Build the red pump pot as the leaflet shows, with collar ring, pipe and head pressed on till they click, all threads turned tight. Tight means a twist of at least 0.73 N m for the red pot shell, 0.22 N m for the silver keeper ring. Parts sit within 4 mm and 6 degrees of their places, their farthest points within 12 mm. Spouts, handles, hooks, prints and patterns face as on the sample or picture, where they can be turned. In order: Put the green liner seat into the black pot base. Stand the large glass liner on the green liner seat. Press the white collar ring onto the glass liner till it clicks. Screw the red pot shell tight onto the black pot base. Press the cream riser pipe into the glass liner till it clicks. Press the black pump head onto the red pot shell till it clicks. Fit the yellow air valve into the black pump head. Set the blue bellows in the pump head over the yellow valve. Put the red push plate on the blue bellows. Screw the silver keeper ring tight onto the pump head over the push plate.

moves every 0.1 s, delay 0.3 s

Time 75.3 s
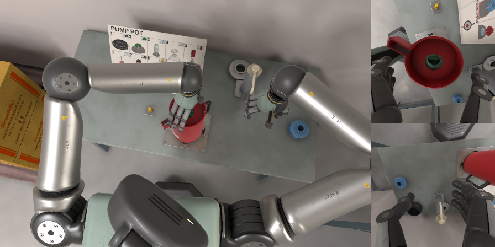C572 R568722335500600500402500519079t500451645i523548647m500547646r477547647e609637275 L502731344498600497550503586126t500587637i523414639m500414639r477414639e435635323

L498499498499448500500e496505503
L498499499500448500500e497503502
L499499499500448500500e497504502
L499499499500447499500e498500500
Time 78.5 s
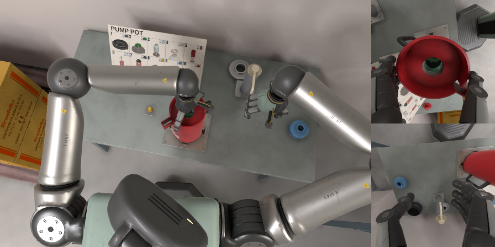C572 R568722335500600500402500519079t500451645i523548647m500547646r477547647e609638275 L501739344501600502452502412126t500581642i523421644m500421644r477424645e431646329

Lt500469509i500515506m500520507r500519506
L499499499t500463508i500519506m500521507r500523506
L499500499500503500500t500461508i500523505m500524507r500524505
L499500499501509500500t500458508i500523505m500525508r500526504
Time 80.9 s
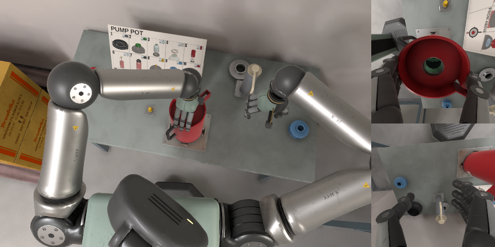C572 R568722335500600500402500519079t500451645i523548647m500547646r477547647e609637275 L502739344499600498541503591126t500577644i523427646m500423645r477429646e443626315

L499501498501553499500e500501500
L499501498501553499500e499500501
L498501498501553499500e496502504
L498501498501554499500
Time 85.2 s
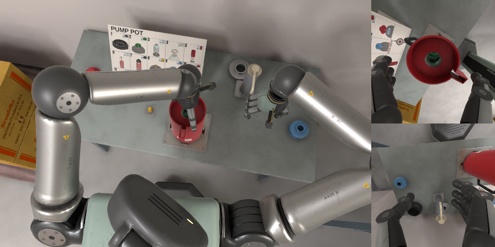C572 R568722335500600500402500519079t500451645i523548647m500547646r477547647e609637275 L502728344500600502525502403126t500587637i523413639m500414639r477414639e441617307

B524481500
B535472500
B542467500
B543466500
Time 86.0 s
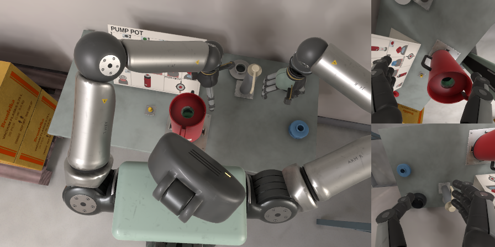C572 R586723357500600499402500519079t500451645i523548647m500547646r477547647e625637293 L520729365500600502525502403126t500587637i523413639m500414639r477414639e457618326

hold
hold
hold
L502502502
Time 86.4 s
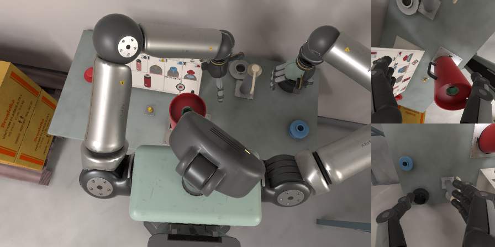C572 R592722362500600500402500519079t500451645i523548647m500547646r477547647e633637302 L526728371500600502525502403126t500587637i523413639m500414639r477414639e464617334

hold
hold
hold
hold
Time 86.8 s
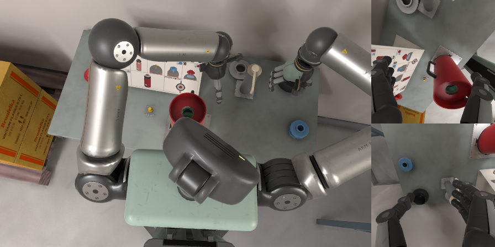C572 R591722362500600500402500519079t500451645i523548647m500547646r477547647e633637302 L525728370500600502525502403126t500587637i523413639m500414639r477414639e464618334

hold
Rr500501500
Rt500496501i500504501m500504501r500511501
Rt500487502i500513502m500513502r500529498
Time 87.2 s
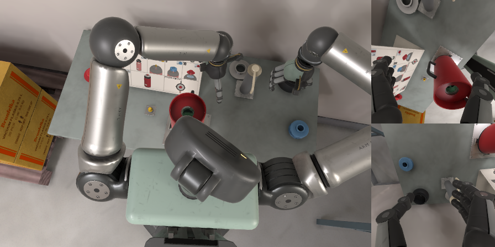C572 R591722362500600500402500519079t500451645i523548647m500547646r477547647e633637302 L525728370500600502525502403126t500587637i523413639m500414639r477414639e464617334

Rt500479501i500520501m500522501r500539492
Rt500480500i500520499m500521499r500542484
Rt500487499i500514498m500514498r500527486
Rt500491498r500515489
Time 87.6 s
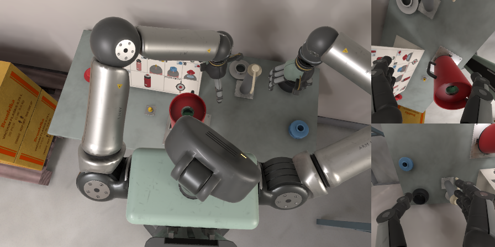C572 R592722362500600500402500519095t500444647i523556648m500556648r477566647e633637302 L525728371500600502525502403126t500587637i523413639m500414639r477414639e464618334

hold
Rr500505495
Rt500501499i500498500m500498500 L498499499
R497500502t500505500i500495500m500494500 L493499499
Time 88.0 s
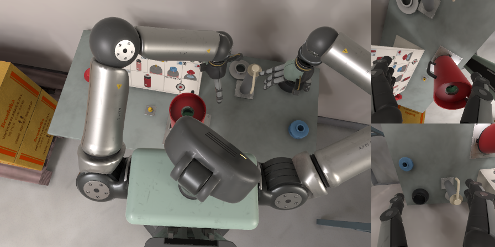C572 R591722362500600500402500519126t500427646i523573647m500574647r477597634e633637302 L525728371500600502525502403126t500587637i523413639m500414639r477414639e464617334

R494502507t500508500i500492500m500491500 L487498499500499500500
R490504514t500510500i500490500m500490500 L478498499500493500500
R487506519t500510500i500490500m500490500 L469497500500486500500
R484508526t500508500i500489500m500489500 L458496500500477500500
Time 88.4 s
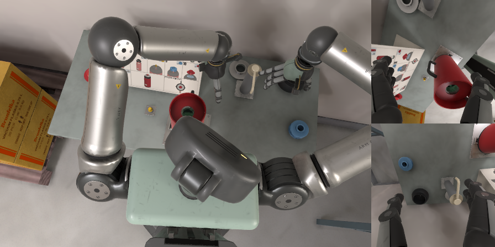C572 R591722363500600500402500519124t500428645i523570647m500569647r477598634e633637302 L524728370500600502525502403126t500587637i523414639m500414639r477414639e463617334

R481511531t500507500i500490500m500489500 L451496499500468499500
R479513535t500506500i500490500m500489500e473499535 L447496499499460499500
R478515537t500506499i500490499m500489500e470501536 L445496499499454500500
R479516535t500507499i500489500m500488500 L446495499499451500500e448511502
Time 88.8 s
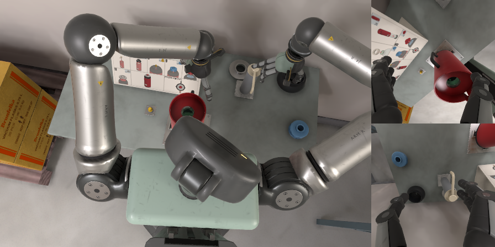C572 R585726373500600499402500519100t500439646i523557647m500556647r477598633e627636311 L509727371499600502550502413126t500587637i523414639m500414639r477414639e452615335

R481516531t500508499i500489500m500488500 L448495499499450500500
R485515524t500509500i500489500m500488500 L449496499499449500500e449518499
R490514516t500510500i500489500m500494500e487513519 L449496499500449500500e450519496
R495511508t500510500i500495500m500495500e496514512 L450496499500450500500e453520492
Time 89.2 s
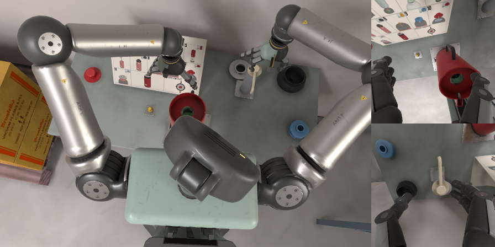C572 R576733388500600499402500519079t500446645i523545647m500543647r477598633e615637326 L486726370500600501594501465126t500587637i523414639m500414639r477414639e430617335

R498508502t500510500i500495500m500496500e500512507 L449495499500449500500e453523490
R500504499501500499500t500509500e500507504 L447496499500451500500e457521485
Rt500510500i500497500 L446496500500453500500e462516480
Rt500509499i500492499m500492499r500504497 L447496500500458500500e469510476
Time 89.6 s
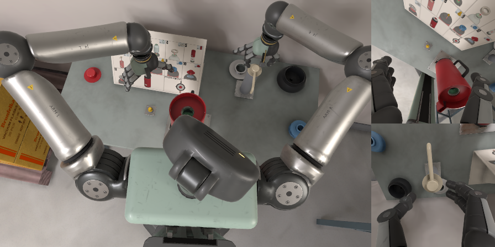C572 R572739395500600499402500519060t500456645i523534647m500534647r477598633e609642334 L464724370500600500591500541126t500587637i523414639m500414639r477414639e407625332

Rt500501500i500499500m500499500r500505496 L451496499500465500500e474508477
Rt500502500 L459496499500475500500e480509482
L468497500500484500500e485508487
L478498500500492501500
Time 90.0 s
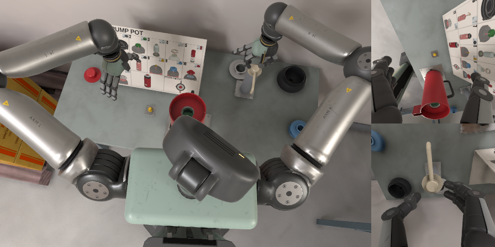C572 R572740395501600500402501519045t500466645i523529646m500529646r477599632e610643334 L440723370501600500546500589126t500587637i523414639m500414639r477414639e389632322

L487498499
L495498499
R501499499
hold
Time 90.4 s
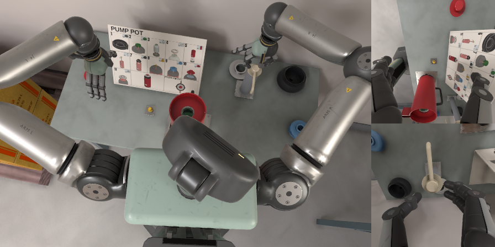C572 R572740395501600500402501519046t500467645i523531647m500530647r477601630e610643334 L428722370501600500526500596126t500587637i523414639m500414639r477414639e381636315

hold
hold
hold
hold
L501500498
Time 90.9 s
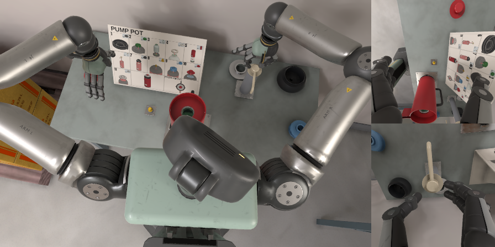C572 R572740395501600500402501519046t500467645i523531647m500530647r477601630e609643334 L427722370500600500527500596126t500587637i523414639m500414639r477414639e380636314

hold
L501499499
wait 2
R501502499500500501500
R501507499500500502500
R502514499501500502500
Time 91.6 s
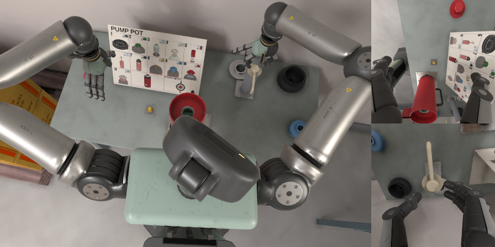C572 R572740395501600500402501519046t500467645i523531647m500530647r477601630e609643334 L427722370500600500527500596126t500587637i523414639m500414639r477414639e380636314

R502519499501500502500
R501519498
R500514499
R500508499
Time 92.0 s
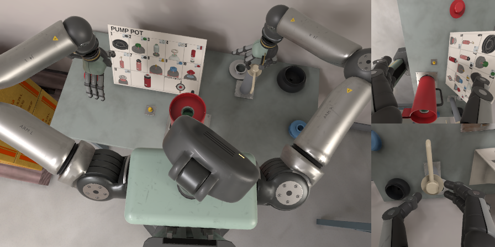C572 R572744395498600501402498519046t500467645i523531647m500530647r477601630e611645334 L427722370500600500527500596126t500587637i523414639m500414639r477414639e380636314

R500503499
hold
hold
Ri500499500m500499500
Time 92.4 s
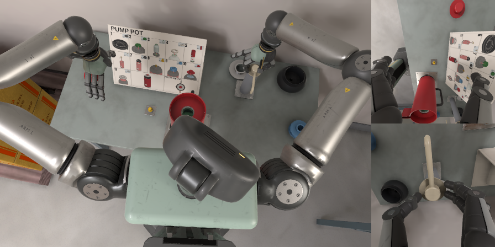C572 R573750395497600501402497519046t500467645i523531647m500530647r477601630e612649336 L427722370500600500527500596126t500587637i523414639m500414639r477414639e380636314

Rt500504500i500496500m500496500
Rt500508500i500492500m500492500
Rt500510500i500490500m500490500
Rt500512500i500489500m500489500
Rt500501500
Rt500513495i500492497m500489496r500499500
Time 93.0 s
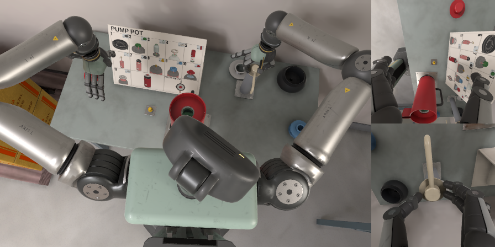C572 R572750395497600501402497519040t500470645i523527647m500527647r477601630e612649336 L427722370500600500527500596126t500587637i523414639m500414639r477414639e380636314

Rt500526488i500485492m500480491r500497503
Rt500534482i500480489m500474487r500494505
Rt500533483i500482491m500473488r500493505
Rm500474489r500493505
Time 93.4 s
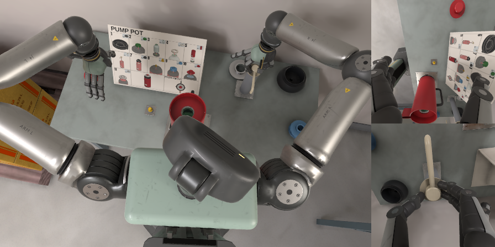C572 R572750395497600501402497519031t500474646i523516646m500522648r477601631e612649336 L427722370500600500527500596126t500587637i523414639m500414639r477414639e380636314

Rr500493505
Rr500493504
hold
R500497499r500495503
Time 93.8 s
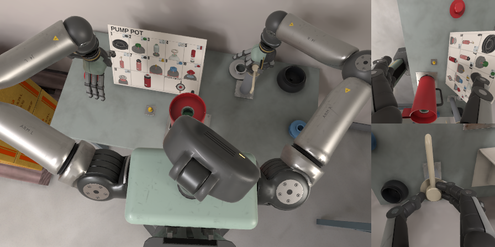C572 R573750395498600501402498519030t500475645i523514644m500522646r477594636e612649336 L427722370500600500527500596126t500587637i523414639m500414639r477414639e380636314

R500493499r500494503
R499486499
R499480498
R499473498r500497501
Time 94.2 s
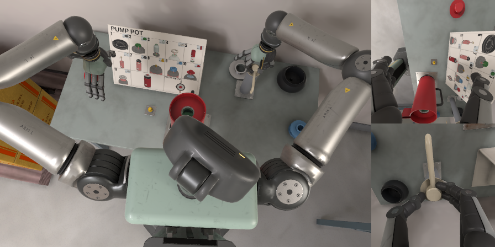C572 R573750395498600501402498519030t500475645i523514644m500522646r477586641e612649336 L427722370500600500527500596126t500587637i523414639m500414639r477414639e380636314

R501466499r500497501
R501458500
R500453499
R500450498e490476492
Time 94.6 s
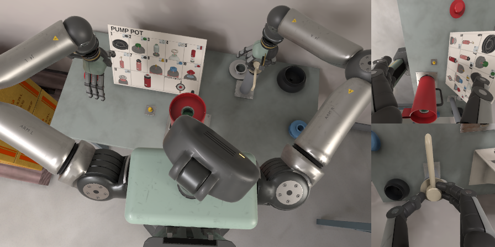C572 R572742395498600501402497519030t500475645i523514644m500522646r477580644e612645334 L427722370500600500527500596126t500587637i523414639m500414639r477414639e380636314

R500450498e485470490
R500455499500500501500e483471490
R500462499e482475491
R499469498e483479493
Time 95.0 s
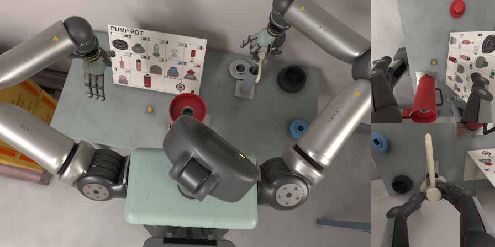C572 R573722395497600501402497519030t500475645i523514644m500522646r477578645e610637330 L427722370500600500527500596126t500587637i523414639m500414639r477414639e380636314

R498475497
R492480493
R485482489e488486493
R477482483e486483490
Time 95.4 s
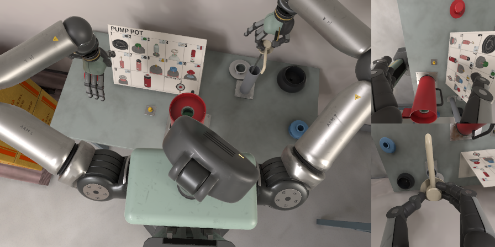C572 R572705395497600501402497519030t500475645i523514644m500522646r477578645e604625324 L427722370500600500527500596126t500587637i523414639m500414639r477414639e380636314

R470481478e489486491
R465481475
R461481473e487485491
R459482472e484483488
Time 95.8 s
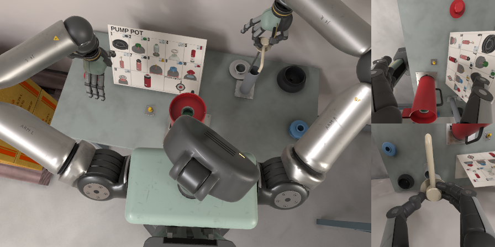C572 R566697391497600501402497519030t500475645i523514644m500522646r477578645e600619320 L427722370500600500527500596126t500587637i523414639m500414639r477414639e380636314

R457482470e484486491
R457484470e486491495
R458484470e485492497
R457485470e484492498
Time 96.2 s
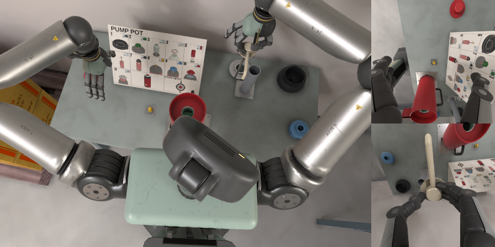C572 R549689380497600501402497519030t500475645i523514644m500522646r477578645e595612315 L427722370500600500527500596126t500587637i523414639m500414639r477414639e380636314

R457487470e482493499
R458489470e481494500
R459491470e481495501
R462494472e482496502
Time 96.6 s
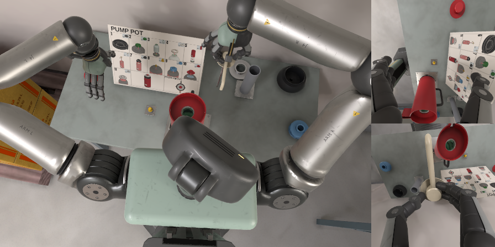C572 R530682367498600501402497519030t500475645i523514644m500522646r477578645e589608313 L427722370500600500527500596126t500587637i523414639m500414639r477414639e380636314

R467497475
R473500479
R480503484
R486505488
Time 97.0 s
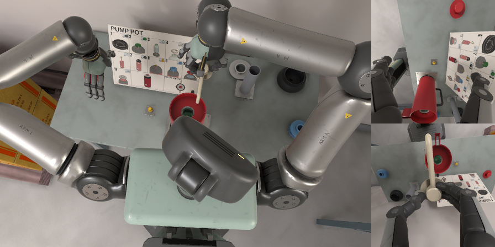C572 R512679354498600501402498519030t500475645i523514644m500522646r477578645e581605312 L427722370500600500527500596126t500587637i523414639m500414639r477414639e380636314

R492505491
R497503495
R499500497
hold
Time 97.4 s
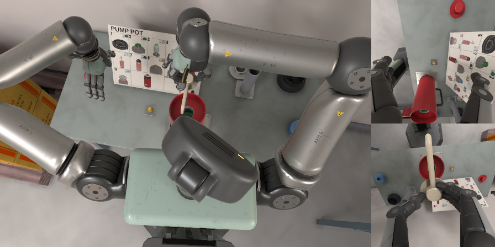C572 R502680347498600501402498519030t500475645i523514644m500522646r477578645e575605314 L427722370500600500527500596126t500587637i523414639m500414639r477414639e381636315

hold
hold
hold
R502499499
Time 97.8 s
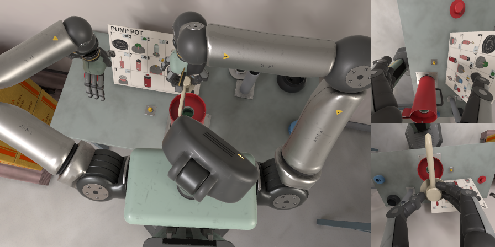C572 R501681346497600500402497519030t500475645i523514644m500522646r477578645e575606315 L427722370500600500527500596126t500587637i523414639m500414639r477414639e380636315

R503500499
R503500499
hold
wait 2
R502503497
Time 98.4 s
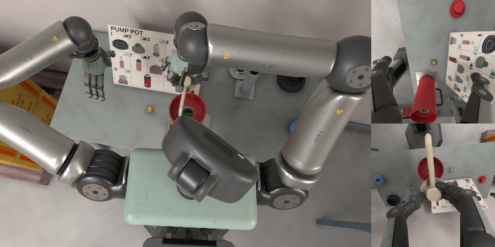C572 R501681346497600500402497519030t500475645i523514644m500522646r477578645e576606315 L427722370500600500527500596126t500587637i523414639m500414639r477414639e380636314

R504507496500501500500
R506514495500502500500
R507522495500502500500
R504530497
R502536499e503514517
